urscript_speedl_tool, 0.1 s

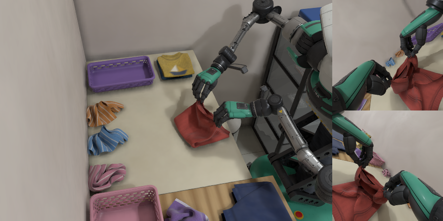R 150 891 992, -33 86 -38, -56 -51 -65, 0, tips 17 45 122, 22 56 125, 4 55 125, -12 50 122, -27 52 109. L 206 891 868, -51 86 5, 86 51 -9, 0, tips 14 -46 121, 22 -56 125, 4 -53 123, -12 -51 122, -28 -53 109. Base. Camera 1772, 0 69 72, 100 0 0

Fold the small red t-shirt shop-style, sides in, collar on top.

speedl(in_tool([0.002, -0.074, 0.008, -0.28, -0.01, -0.04]), a=5) # right
rq_move(255) # right
set_thumb([0.000, 0.000, 0.000]) # right
set_index([0.000, 0.000, 0.000]) # right
set_middle([0.000, 0.000, 0.000]) # right
set_ring([0.000, 0.000, 0.000]) # right
set_little([0.000, 0.000, 0.000]) # right
speedl(in_tool([0.043, 0.067, 0.018, 0.33, -0.08, -0.04]), a=5) # left
rq_move(255) # left
set_thumb([0.000, 0.000, 0.000]) # left
set_index([0.000, 0.000, 0.000]) # left
set_middle([0.000, 0.000, 0.000]) # left
set_ring([0.000, 0.000, 0.000]) # left
set_little([0.000, 0.000, 0.000]) # left
set_base([0.000, 0.000, 0.00])
